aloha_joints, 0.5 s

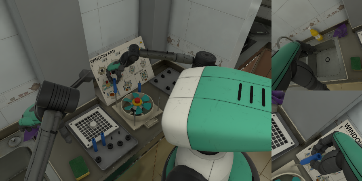R joints 81 70 -69 100 72 -63 24, 567 -325 994, 0 0 -100, 99 14 0, 10, tips 15 34 125, 24 59 125, 6 60 125, -10 41 58, -21 41 53. L joints 106 49 -50 114 81 -114 57, 424 172 1247, 0 0 -100, -100 0 0, 96, tips 15 12 123, 21 -106 124, 4 -106 125, -13 -107 122, -28 -104 102. Torso joints 254. Base. Camera 59 356 1719, 35 -64 -69, -87 -49 1
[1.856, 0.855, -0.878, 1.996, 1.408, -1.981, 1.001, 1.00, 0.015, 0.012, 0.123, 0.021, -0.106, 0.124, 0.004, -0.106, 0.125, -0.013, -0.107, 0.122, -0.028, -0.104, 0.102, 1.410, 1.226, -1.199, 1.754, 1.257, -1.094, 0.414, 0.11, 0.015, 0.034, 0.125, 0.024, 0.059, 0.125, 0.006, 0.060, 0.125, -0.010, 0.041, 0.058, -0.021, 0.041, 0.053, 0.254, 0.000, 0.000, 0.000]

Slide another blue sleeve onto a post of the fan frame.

[1.856, 0.854, -0.878, 1.996, 1.408, -1.981, 1.001, 1.00, 0.015, 0.012, 0.123, 0.021, -0.106, 0.124, 0.004, -0.106, 0.125, -0.013, -0.107, 0.122, -0.028, -0.104, 0.102, 1.394, 1.233, -1.208, 1.777, 1.220, -1.073, 0.437, 0.00, 0.016, 0.042, 0.122, 0.023, 0.056, 0.124, 0.006, 0.056, 0.123, -0.010, 0.042, 0.057, -0.021, 0.041, 0.053, 0.254, 0.000, 0.000, 0.000]
